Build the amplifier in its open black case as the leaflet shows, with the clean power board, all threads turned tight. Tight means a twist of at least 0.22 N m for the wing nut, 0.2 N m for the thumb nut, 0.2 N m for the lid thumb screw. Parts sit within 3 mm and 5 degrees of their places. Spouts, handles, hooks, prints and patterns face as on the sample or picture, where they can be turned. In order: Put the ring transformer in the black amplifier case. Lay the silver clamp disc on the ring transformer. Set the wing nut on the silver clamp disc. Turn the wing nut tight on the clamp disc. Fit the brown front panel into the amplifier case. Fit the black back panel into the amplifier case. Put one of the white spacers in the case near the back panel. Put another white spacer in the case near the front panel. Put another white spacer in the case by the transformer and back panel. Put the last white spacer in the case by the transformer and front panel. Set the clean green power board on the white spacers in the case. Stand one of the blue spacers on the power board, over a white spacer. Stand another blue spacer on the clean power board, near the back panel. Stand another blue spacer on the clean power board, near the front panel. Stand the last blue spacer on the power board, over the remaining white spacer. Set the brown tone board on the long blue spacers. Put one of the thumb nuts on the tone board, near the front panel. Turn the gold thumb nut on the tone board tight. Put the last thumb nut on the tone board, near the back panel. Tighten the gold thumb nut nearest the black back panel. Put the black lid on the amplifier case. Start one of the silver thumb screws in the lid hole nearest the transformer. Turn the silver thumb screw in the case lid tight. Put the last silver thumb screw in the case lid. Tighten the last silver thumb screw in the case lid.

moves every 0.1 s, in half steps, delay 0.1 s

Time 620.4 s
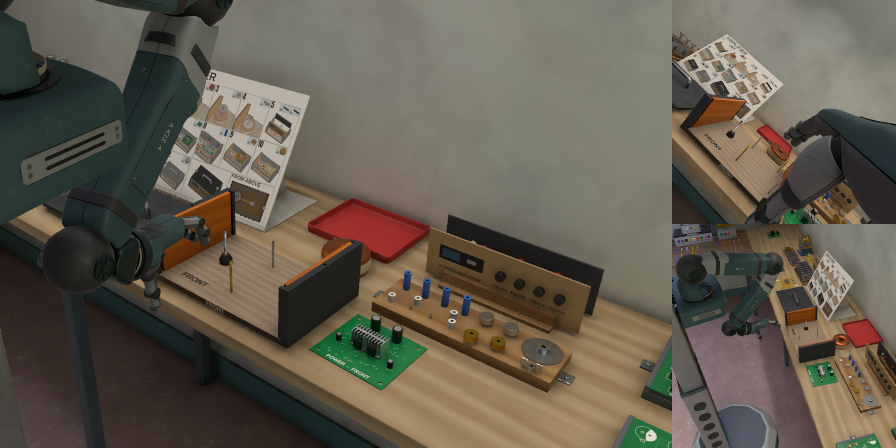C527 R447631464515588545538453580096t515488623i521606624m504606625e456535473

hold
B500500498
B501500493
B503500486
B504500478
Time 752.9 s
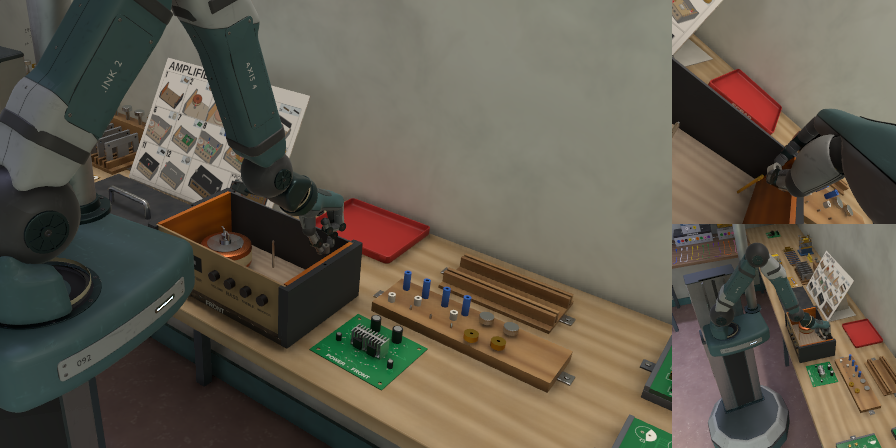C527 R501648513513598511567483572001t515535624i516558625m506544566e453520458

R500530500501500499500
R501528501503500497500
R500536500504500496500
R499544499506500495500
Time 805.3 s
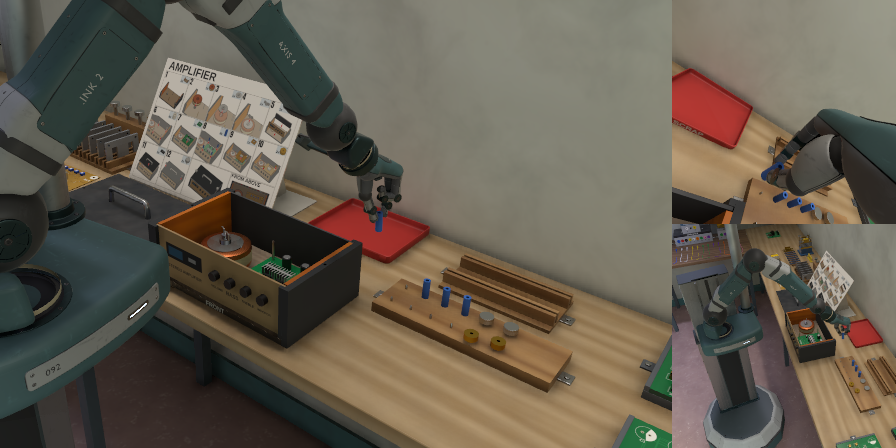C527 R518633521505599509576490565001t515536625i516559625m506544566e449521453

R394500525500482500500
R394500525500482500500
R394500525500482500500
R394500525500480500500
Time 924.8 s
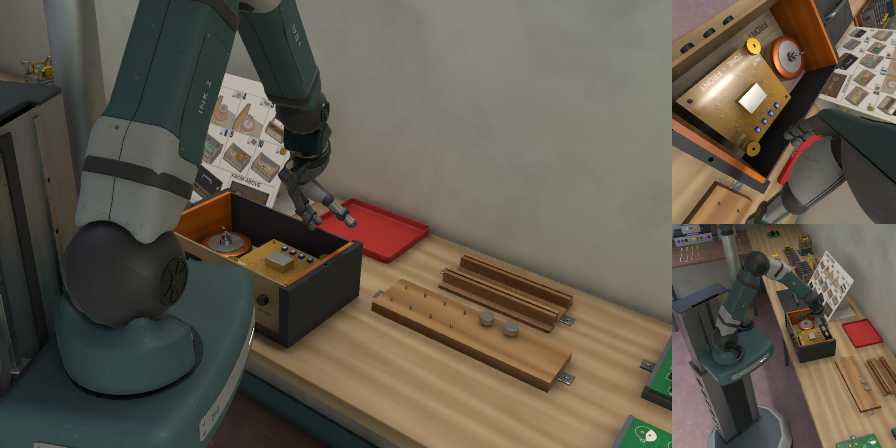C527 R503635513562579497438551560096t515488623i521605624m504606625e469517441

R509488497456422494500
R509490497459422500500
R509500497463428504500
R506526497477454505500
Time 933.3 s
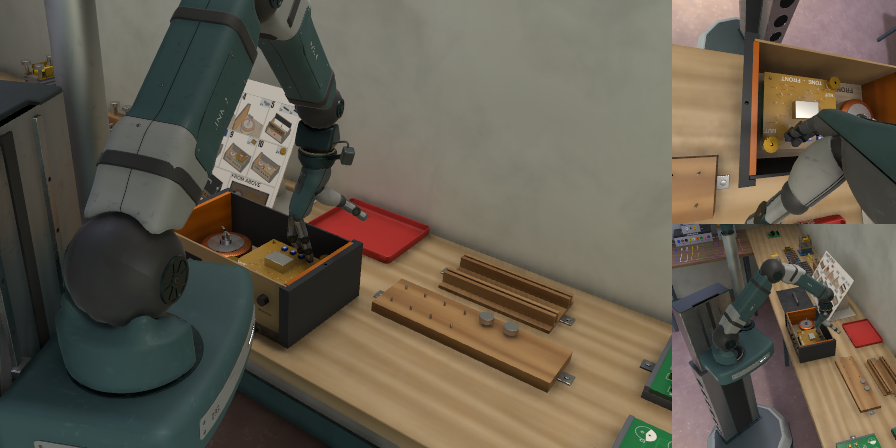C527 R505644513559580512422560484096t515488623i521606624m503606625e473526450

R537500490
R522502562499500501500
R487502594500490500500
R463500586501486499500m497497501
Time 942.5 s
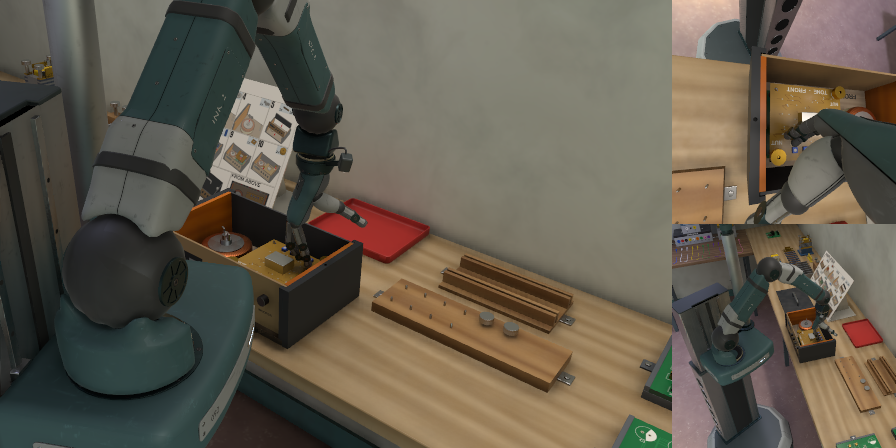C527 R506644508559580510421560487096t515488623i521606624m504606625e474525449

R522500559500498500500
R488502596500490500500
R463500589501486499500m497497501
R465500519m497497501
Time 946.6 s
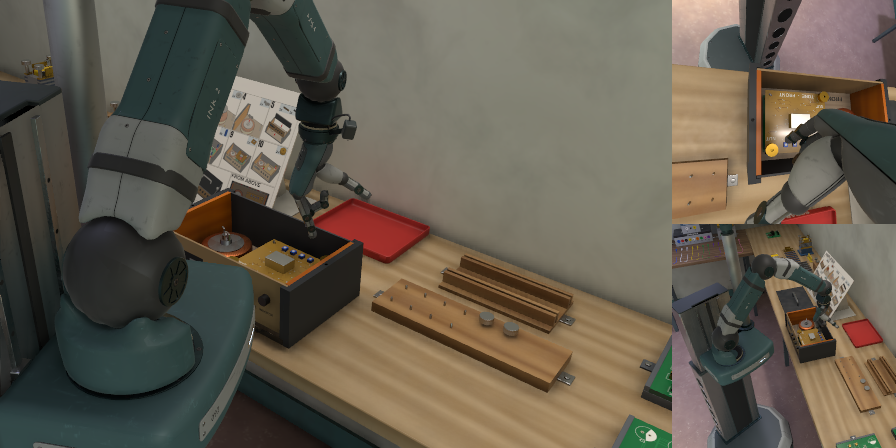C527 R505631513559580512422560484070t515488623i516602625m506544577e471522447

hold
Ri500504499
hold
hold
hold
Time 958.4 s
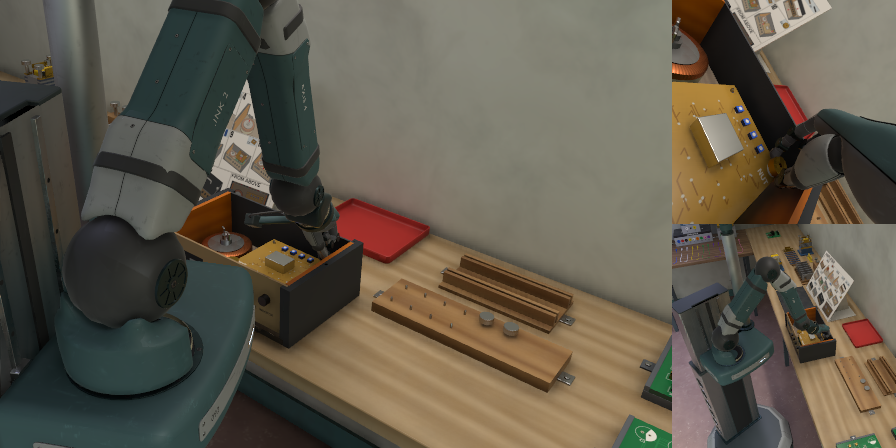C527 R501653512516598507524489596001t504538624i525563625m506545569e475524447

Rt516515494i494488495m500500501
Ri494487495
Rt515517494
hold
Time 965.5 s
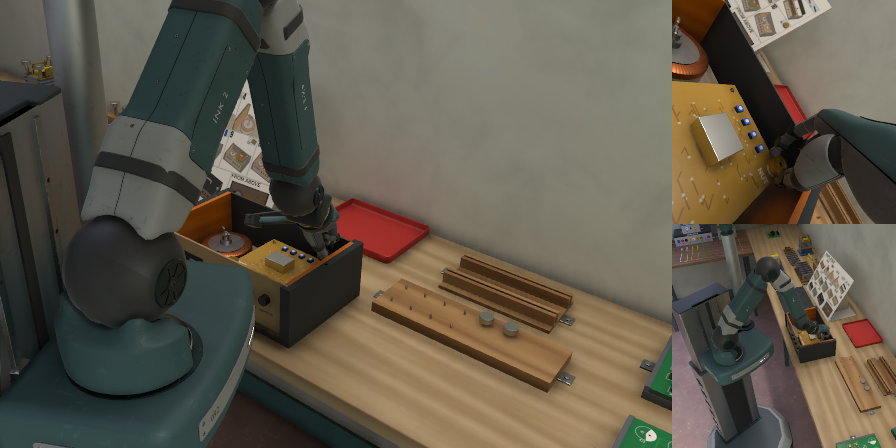C527 R501653512516598507525489596000t505539624i527562625m506544570e475524447

Rt513512495i493490496
Rt514513494i493490495
Rt514514494i493489495
Rt514515494i494488496
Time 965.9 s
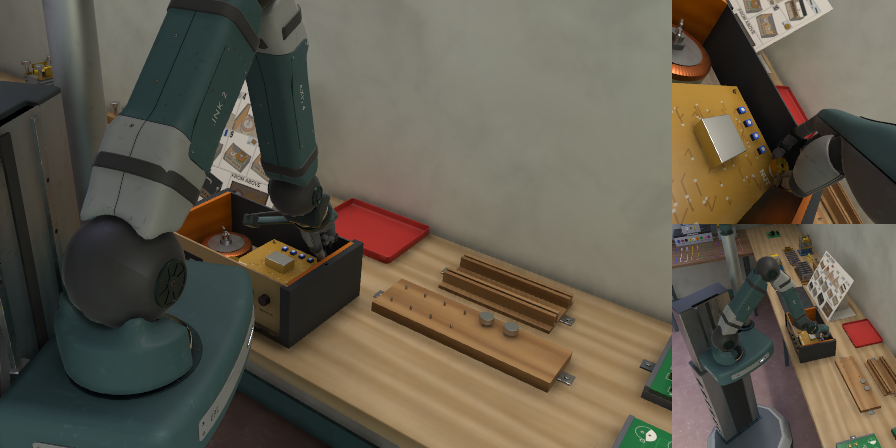C527 R500654512516598507524489596002t508537623i522564624m506544571e474524447

hold
Rt508498501i494504501
Rt507495500i495507500
Rt506494500i496508500
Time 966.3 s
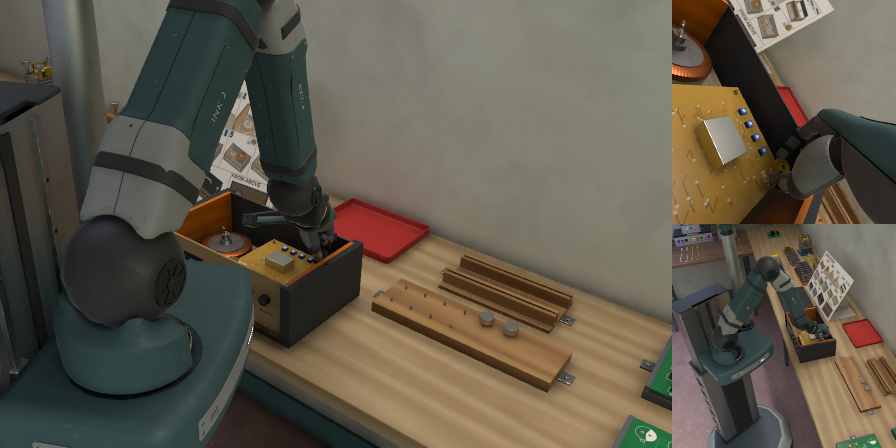C527 R500653512516598507524489596009t514533624i515570625m506544571e475524447

Rt501496500i502505500
Rt492499500i509501500
Rt485503500i514496500
Rt484507500i515493500
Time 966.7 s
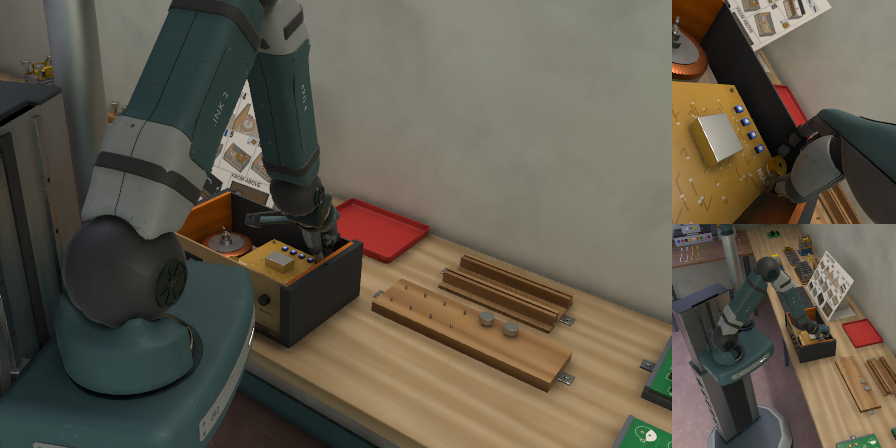C527 R501653512516598507525489596013t509531624i523573625m506544571e475524447

Rt491509500i509492500
Rt500512499i500489498
Rt508515497i494485496
Rt511516496i492484495
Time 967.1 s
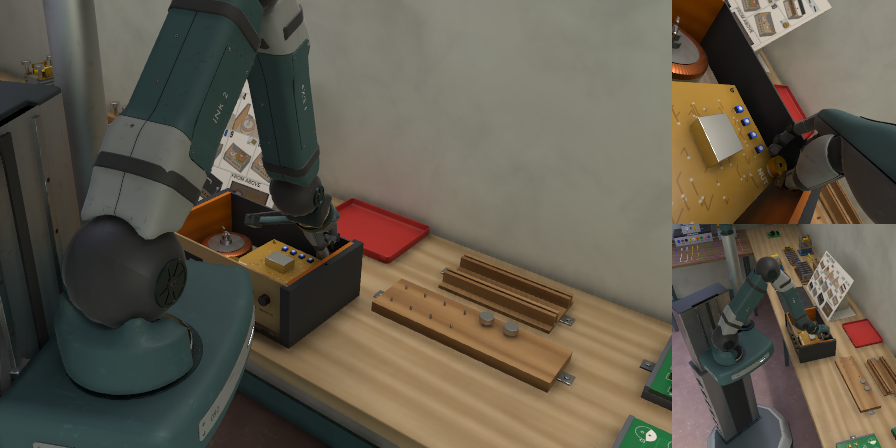C527 R501653512516598507525489596000t503540624i529562624m506544571e475524447

Rt513510498i495490497
Ri495491497
Rt513510497i494491497
Rt514512495i493490496
Rt515512495i493490496
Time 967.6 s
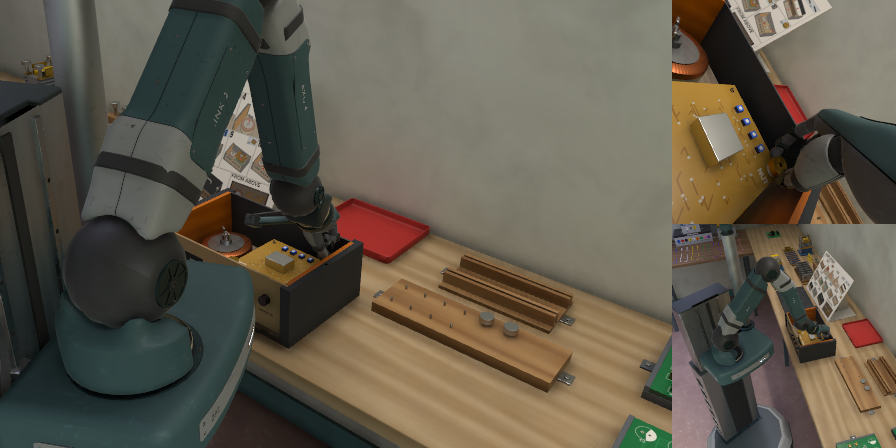C527 R501653512516598507524489596000t504538624i525563625m506544571e475524447

Rt516514494i494489495
Ri494489496
Rt511515494
Rt511516494
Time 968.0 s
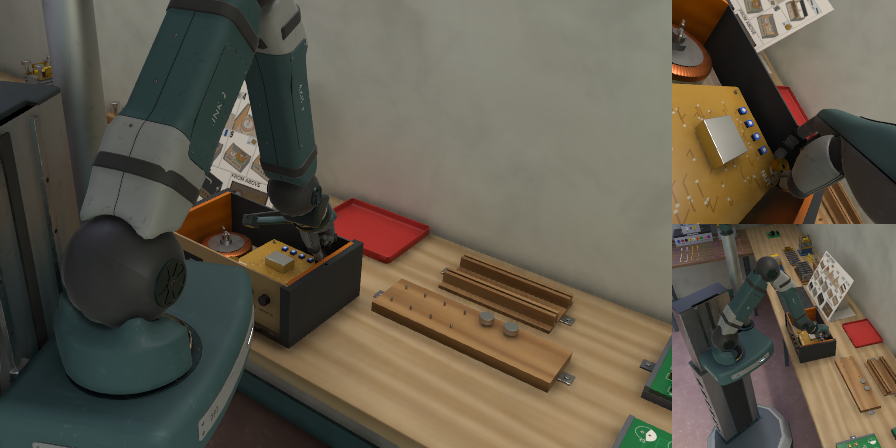C527 R500654512516598507524489597003t511536624i519564624m506544571e474524447

Rt506510496i497492498
Rt505500499i496502500
Rt499489501i496511501
R510496496
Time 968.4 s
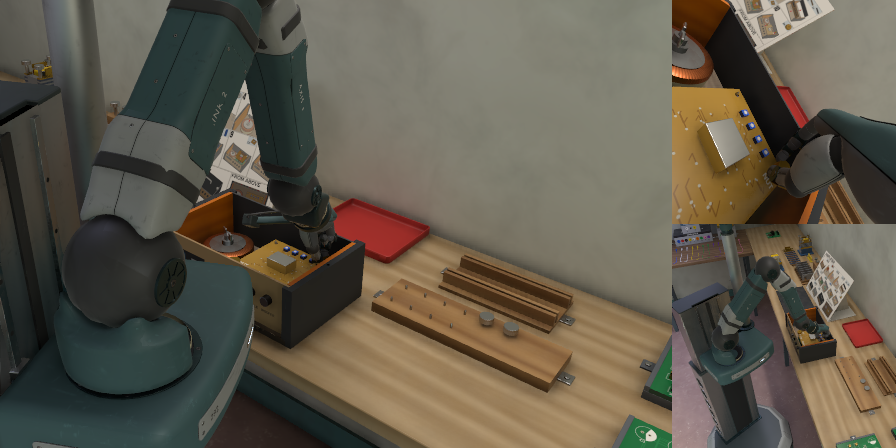C527 R500654513516598507524489596004t518537623i516567625m506544571e475524447

R507498496i499507500
R501500499t499497501
Ri502501500
Ri500499500
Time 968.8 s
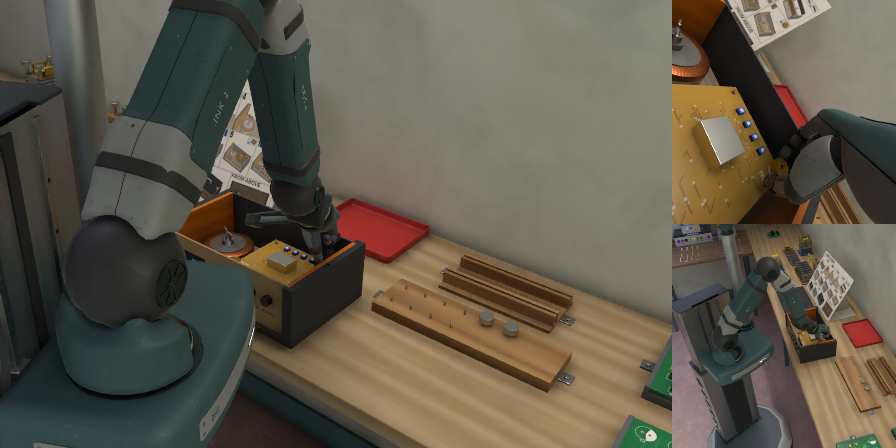C527 R501653512516598507525489596015t517529624i515574625m506544571e475524447

Rt499497500i500497500m500500502
Rt499495500i500495500m500500503
Rm500500502
R500492500t499496500i500499500m500500502
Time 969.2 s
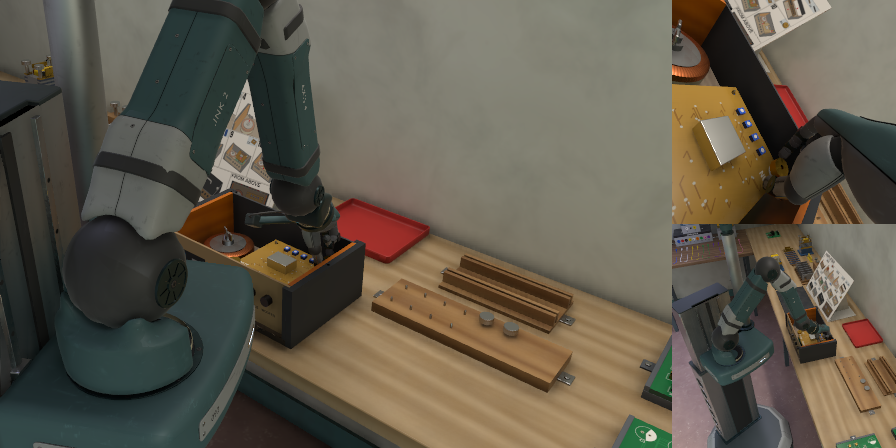C527 R501653512516598507525489596017t516525624i515570625m506544573e475524447

R500476500
R499458499
R500438500
R500436500
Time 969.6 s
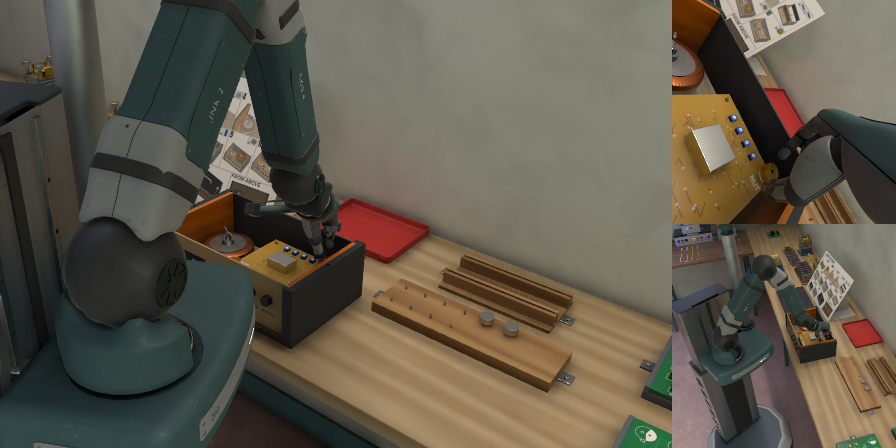C527 R501645512516598507525489596019t515523624i515571625m506544574e472518441

R500452500
R499472499
hold
hold
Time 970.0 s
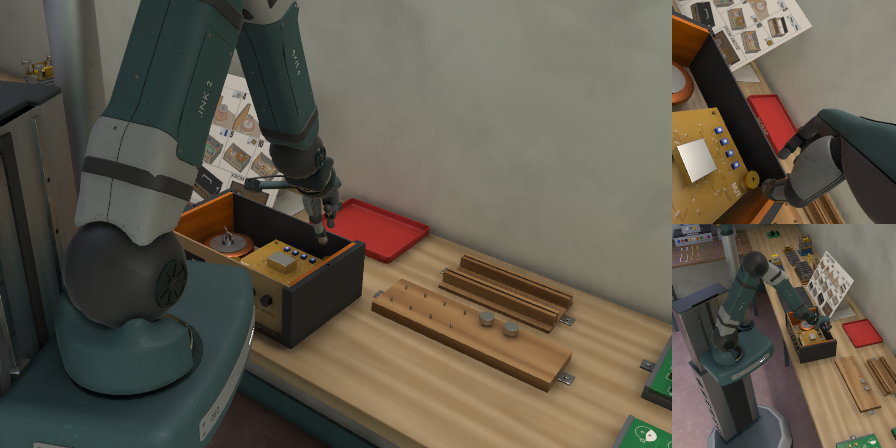C527 R501638512516598507525489596019t515523624i515571625m506544574e470515436

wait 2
R500500500501500499500
Ri500501501
Rt500493502i501509502m499500509
Rt499480502i502521502m498511531
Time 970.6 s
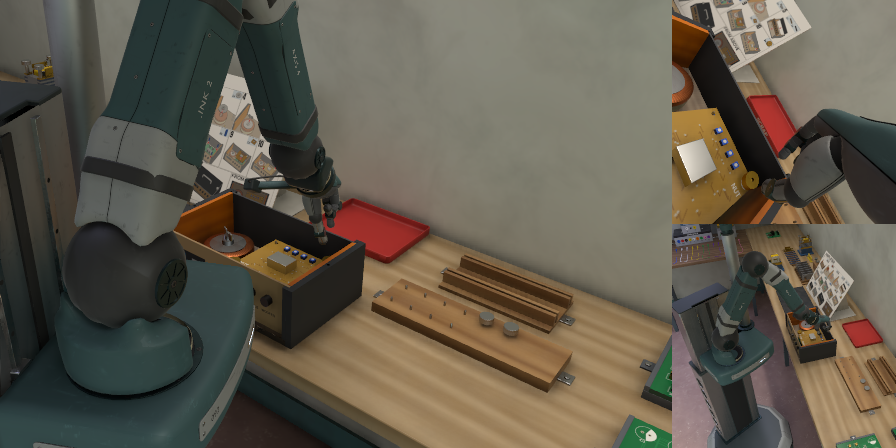C527 R501638512517598508524488596020t515523624i515572626m506544574e470515436

Rt500471500i502525500m497538547
Rt500472497i504525497m498554541
Ri505516497m499551522
Rm501532505
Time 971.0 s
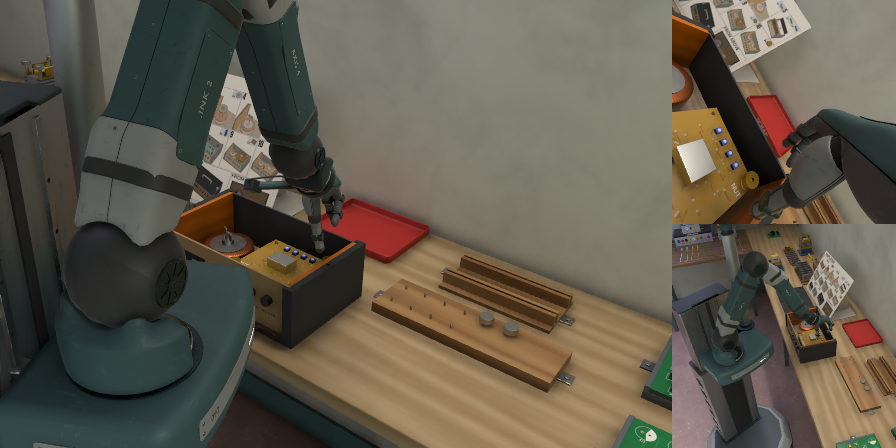C527 R501638512517598508524488596083t515494625i518600626m503584624e470515436

Rt500496499i502503499m501515499
hold
hold
R483498502499498501500t500516501i500486501m500489500
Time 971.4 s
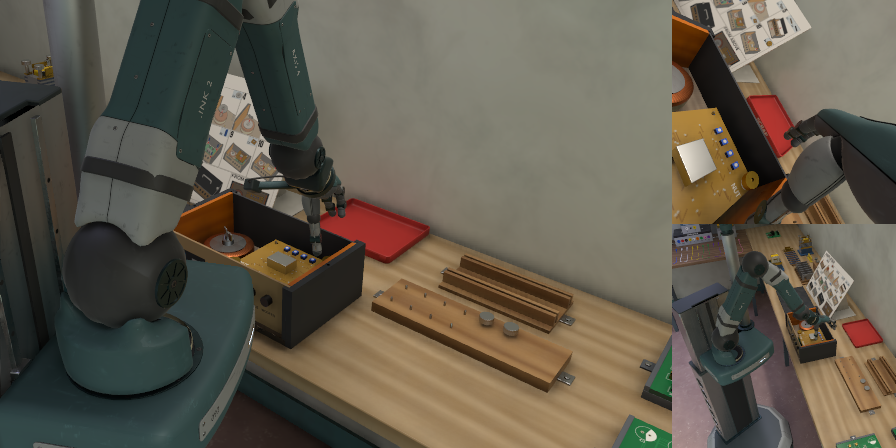C527 R501638512517598508524488596096t515488623i521605624m504606625e470515436

R462498506498494504500i500484501m500487500
R435498509497492506500t500515501i500486501m500487501
R415498511497488508500t500512500i500489500m500488500
R403498514495488510500t500514500i500488500m500488500
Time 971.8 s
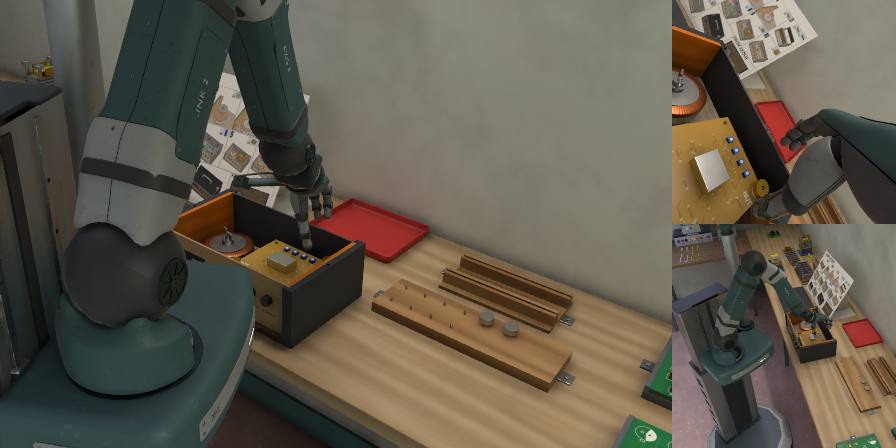C527 R491638514513599507520491598073t515504624i521590625m504593625e466514436

R400498513495486510500t500513500i500489500m500488500
R398498513495486510500t500511500i500489500m500488500
R398498513494486508500t500508500i500495500m500488500
R400498513494486508500t500502500i500495500m500495500
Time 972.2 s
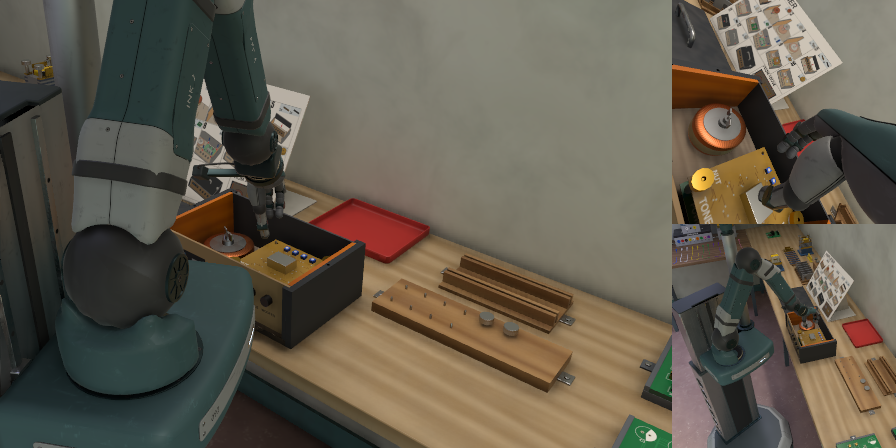C527 R470637517506600504511495599044t515518624i521576626m504578625e459513437

R408498512494488508500t500502500i500496500m500495500
R429498509496492507500i500497500m500499500
R453498505497494506500t500506499i500495499m500497499
R476500503t500503500i500498500m500499500
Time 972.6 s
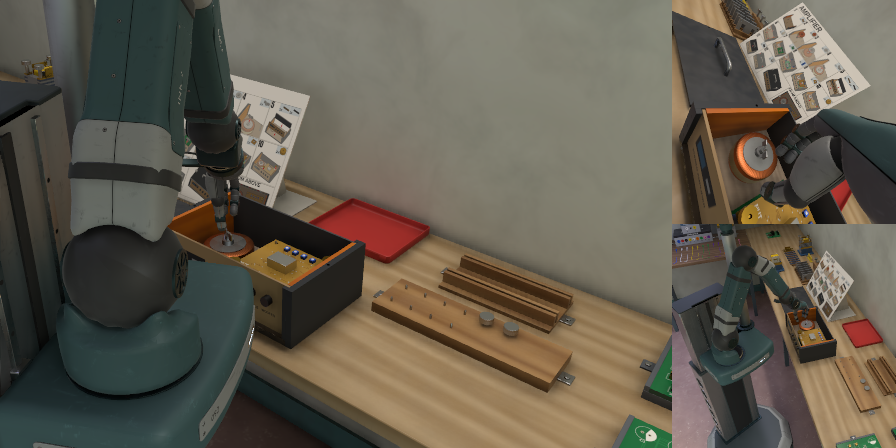C527 R454637519501600501503499600037t515521624i521572626m504572625e454513438

Rt500501500i500501500
R497500500500500500500i500502500
hold
Rt500499500 B499500499
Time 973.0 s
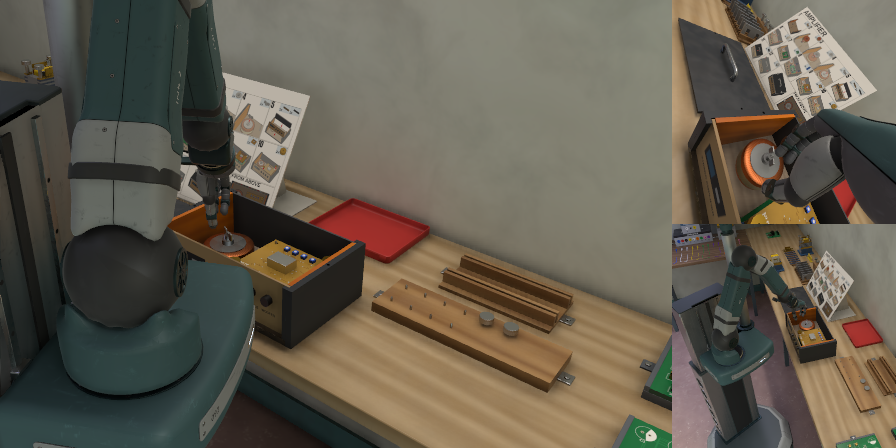C527 R452637519500600500502500600034t515523624i521571625m504571625e453514438

B495500493
B487500481
R499500499 B478501467
R499500499 B469501454
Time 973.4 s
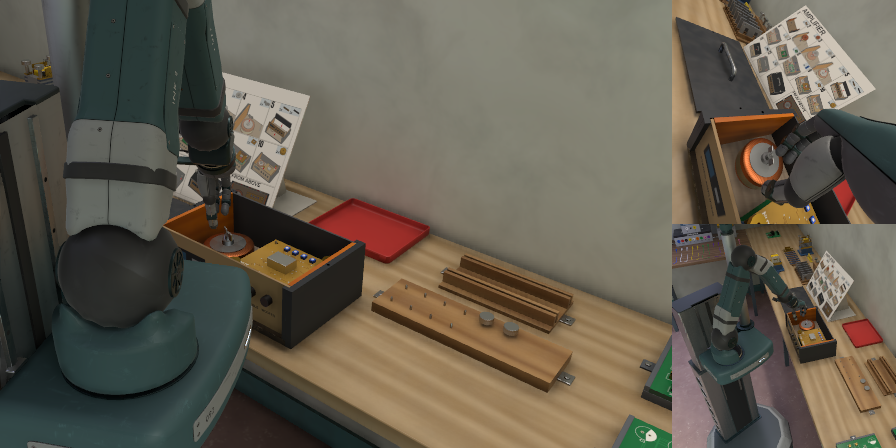C527 R453637519500600500506500600035t515522624i521571625m504571625e450514438

B461502444
R500500500 B454503435
R500500500 B450503429
B447503426
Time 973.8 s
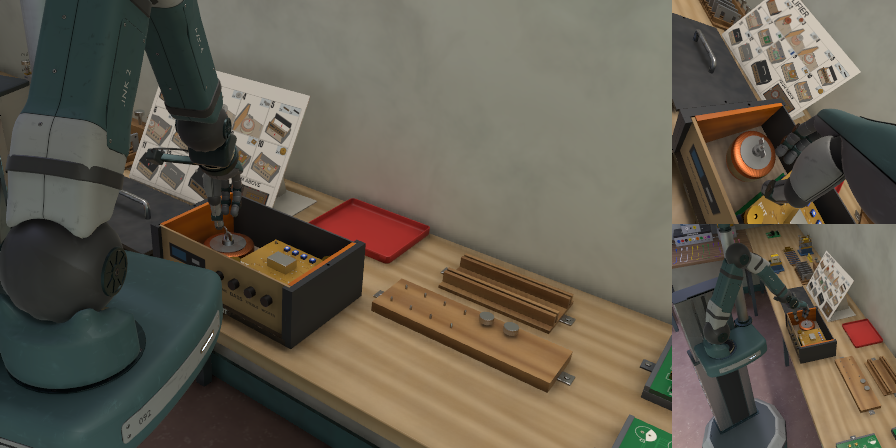C527 R457637518500600500523500597035t515522624i521571625m504571625e440514439

B447504424
R501500499 B447504424
B450503430
B454503437
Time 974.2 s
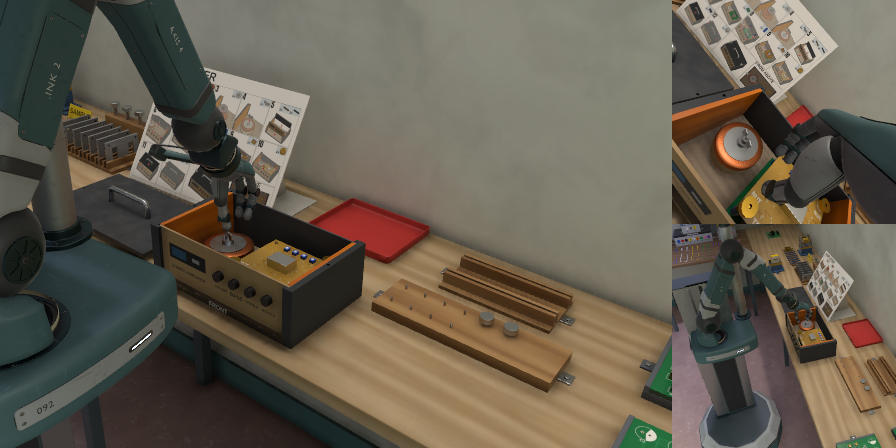C527 R462637517501600500545500590035t515522624i521571625m504571625e427514443

B460503443
B468502453
R500500500 B476501467
B485501480
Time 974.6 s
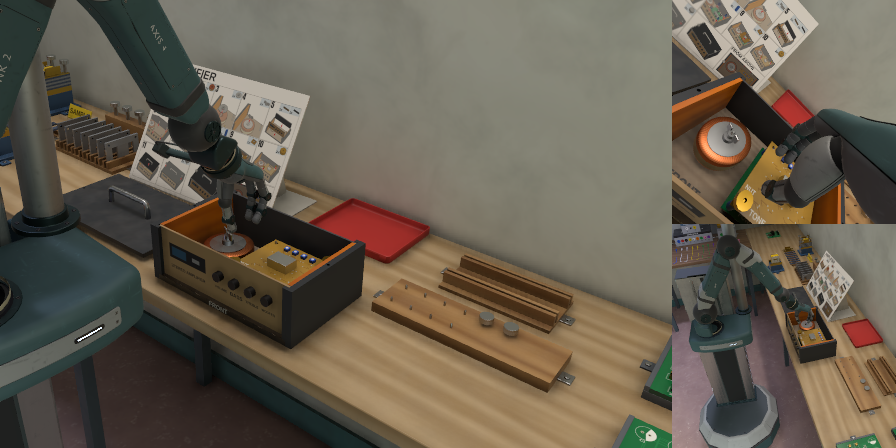C527 R465637515501600500558500581035t515522624i521571625m504571625e420514447

B493501492
R500498500 B494501499
B486501501
R497500503 B474501502
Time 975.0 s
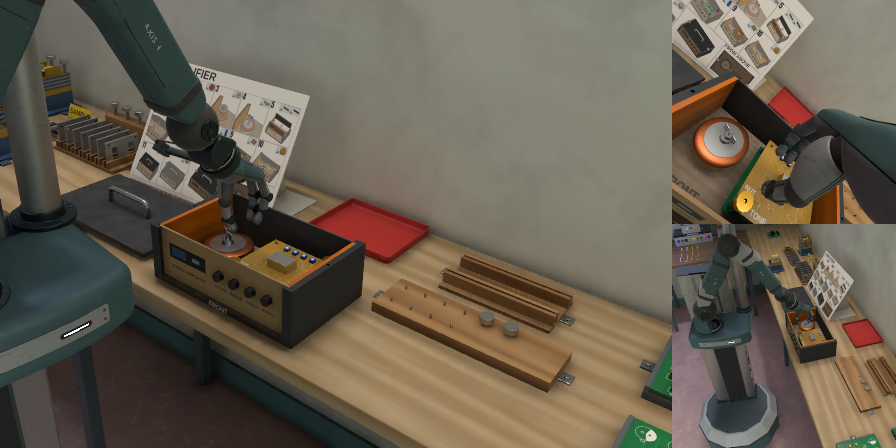C527 R464637516500600500560500580035t515522624i521571625m504571625e417513450

B463500504
B454500506
B447500505
B441500505
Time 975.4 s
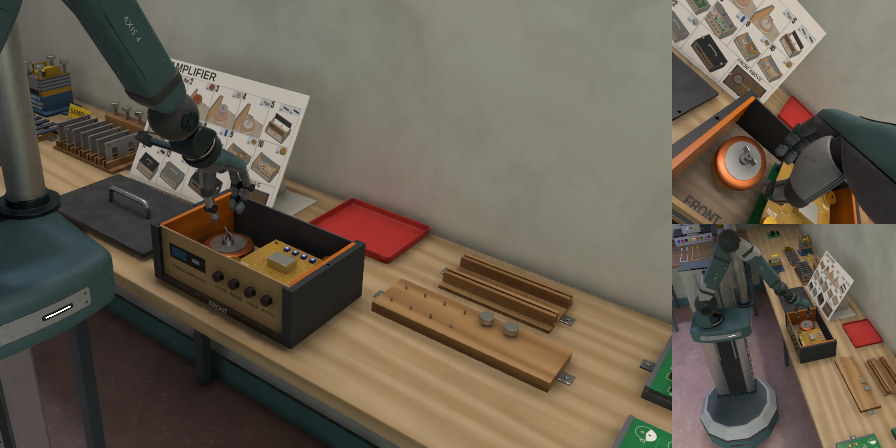C527 R451637528500600500560500580035t515522624i521571625m504571625e403514463

B436500506
B433500506
B432500505
B432500506
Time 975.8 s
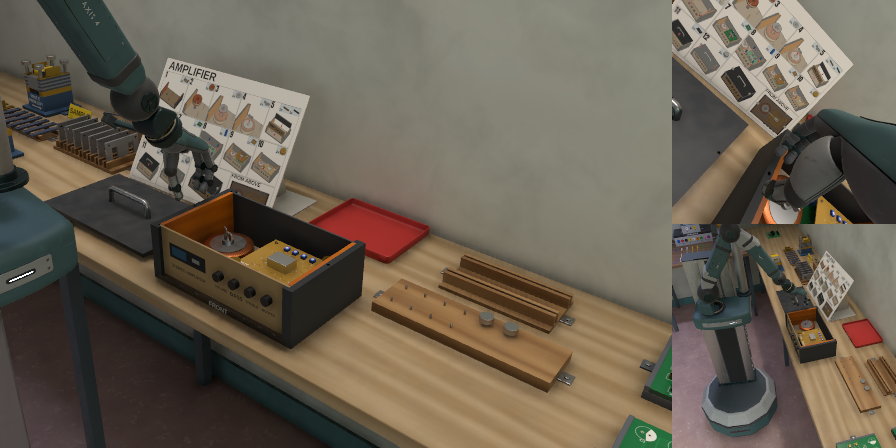C527 R430637548500600500559500581035t515522624i521571625m504571625e383514483

B433499506
B437499506
B443500503
B450500502
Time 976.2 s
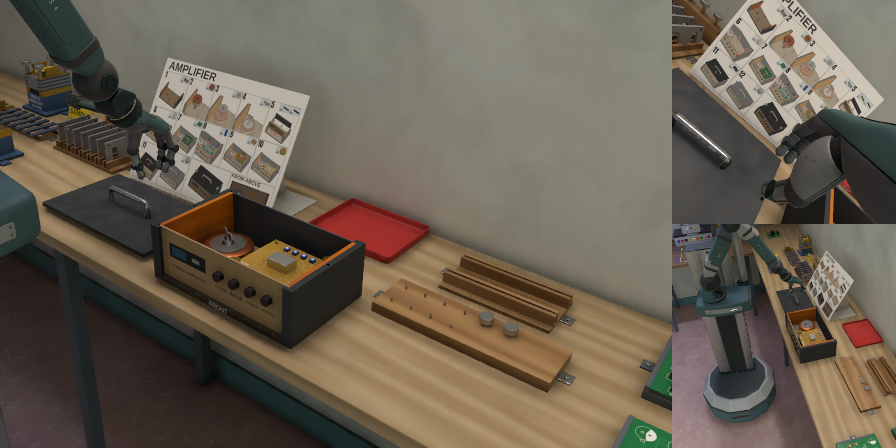C527 R408637568501600500558500582035t515522624i521571625m504571625e363514502

B457500503
B466500503
B476500502
B487500502
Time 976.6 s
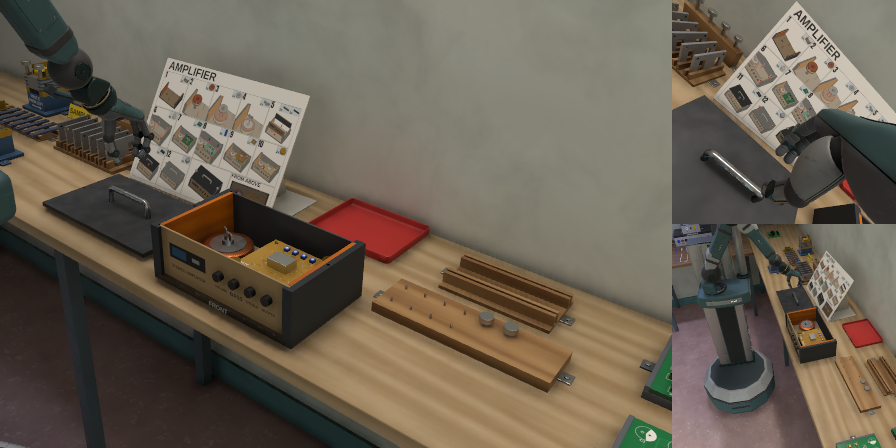C527 R395637580501600500557500582035t515522624i521571625m504571625e351514512

hold
hold
hold
hold
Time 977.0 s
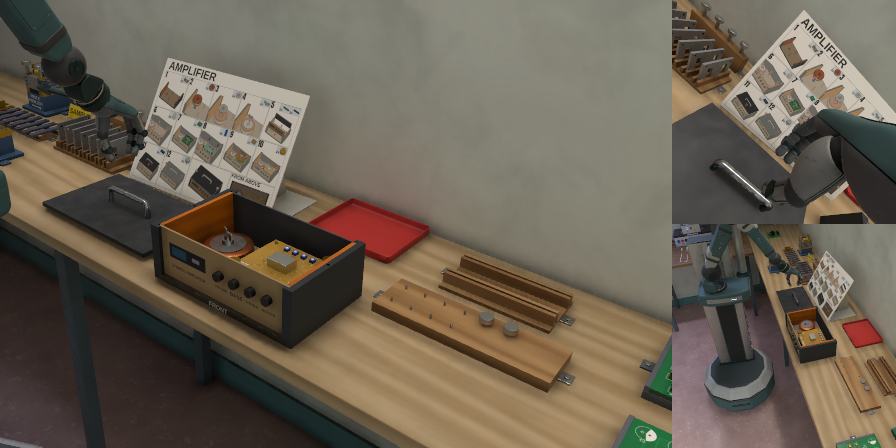C527 R394637582500600500557500582035t515522624i521571625m504571625e350514513

hold
hold
hold
hold
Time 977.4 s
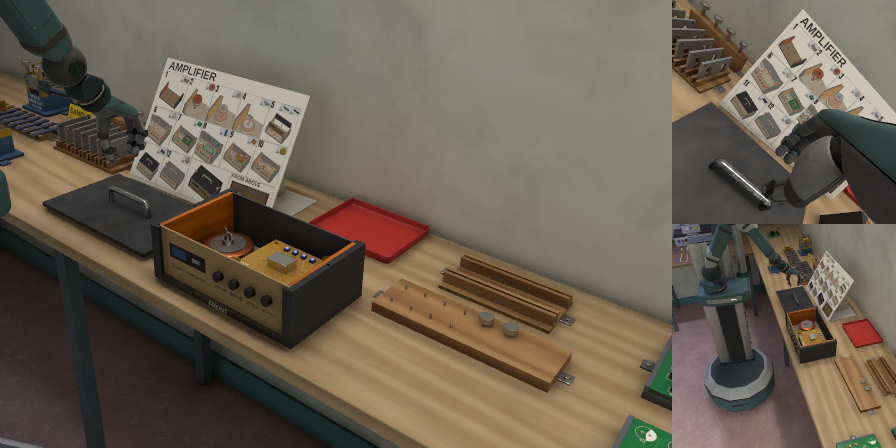C527 R394637581500600500557500582035t515522624i521571625m504571625e350514513

R500518500
R500540500500502500500
R501566501501502501500
R500580503501502501500
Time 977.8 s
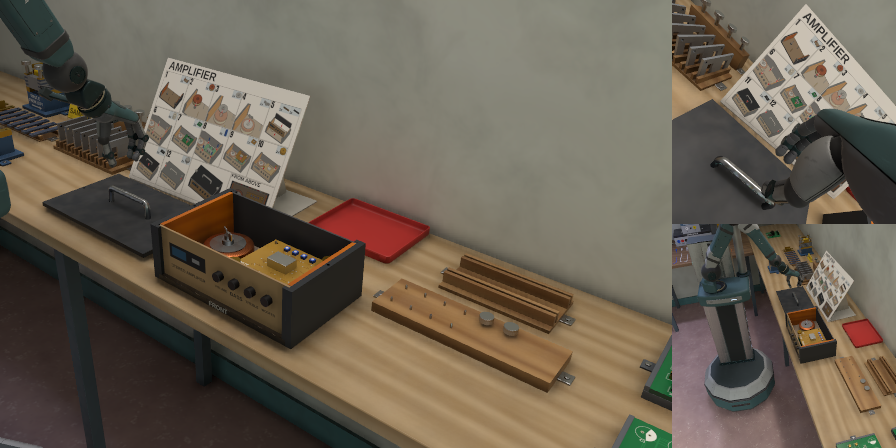C527 R394643581500600500558500582035t515522624i521571625m504571625e354517518

R499578501
R500564500
R500548500500502500500
R500532500
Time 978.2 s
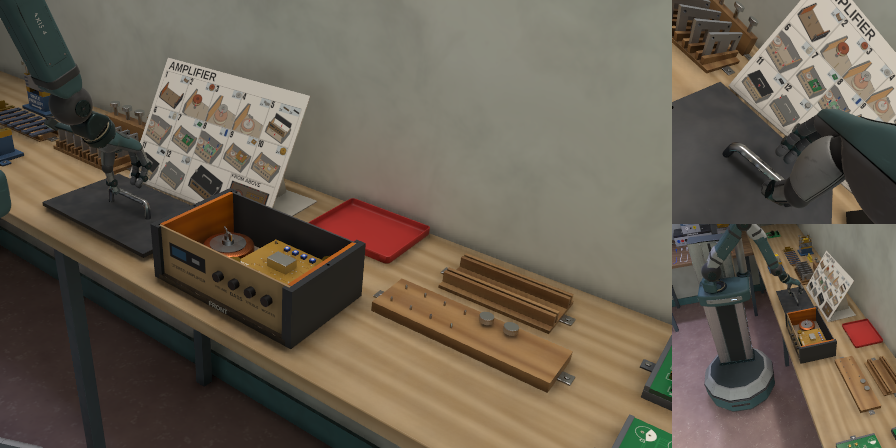C527 R394658582499600501558500581035t515522624i521571625m504571625e360526527

R500516500500500500500
hold
hold
hold
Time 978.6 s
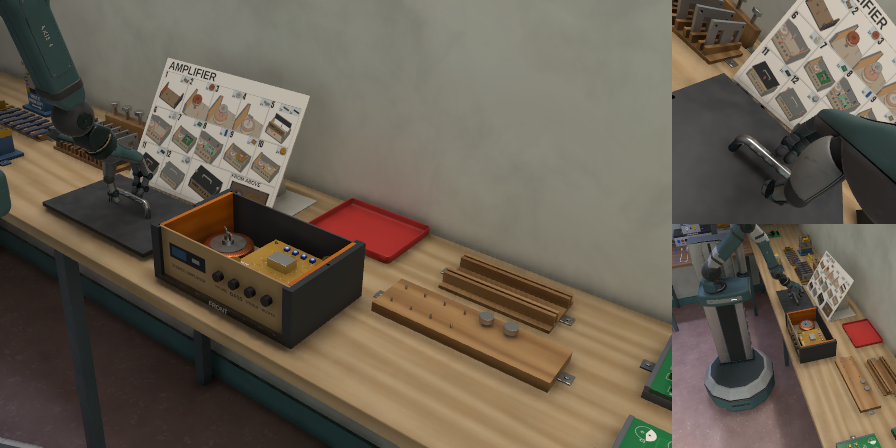C527 R394661582499600500559500581035t515522624i521571625m504571625e361528528

hold
Rt500505500i500496500m500495500
hold
Rt500505500m500495500
Rt500504500i500496500m500495500
Rt500504500i500496500m500495500
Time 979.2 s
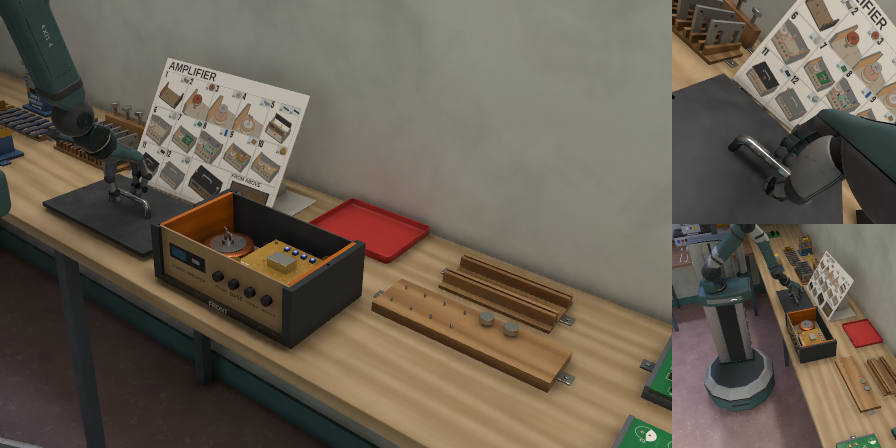C527 R394661582499600500559500581025t515527624i521568625m504566625e361528528

Rt500504500i500496500m500495500
Rt500504500i500496500m500495500
Rt500504500i500496500m500495500
Rt500504500i500496500m500495500
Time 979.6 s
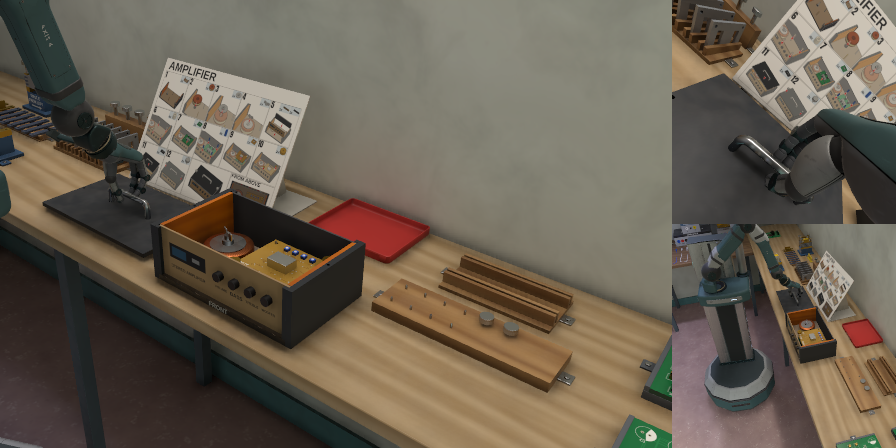C527 R394661582499600500559500581015t515532624i521563625m504561626e361528528

Rt500504500i500496500m500500499
Rt500504500i500496500m500500499
Rt500505500i500495500
Rt500502499i500499499m500498499
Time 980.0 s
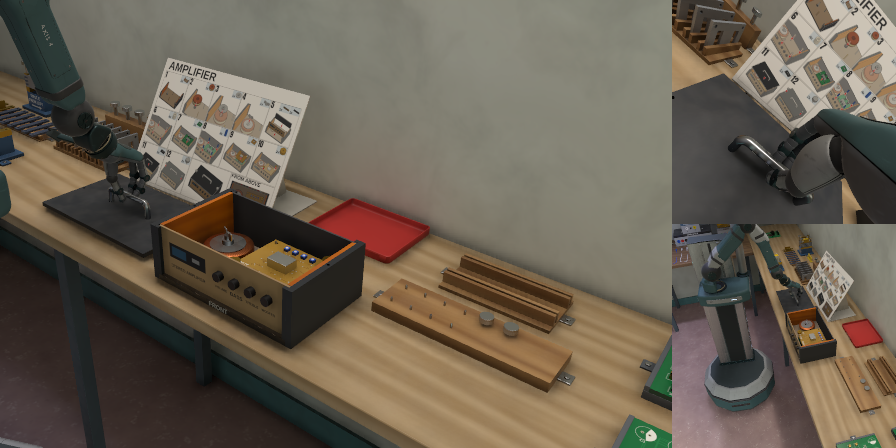C527 R394661582499600500559500581010t515535625i521560626m504560625e361528528

Rt500507498i500495498m500496499
Rt501513495i499491496m500494498
Rt501514495i499490497m500494498
R499496499t501514495i499490497m500494498
R500482500
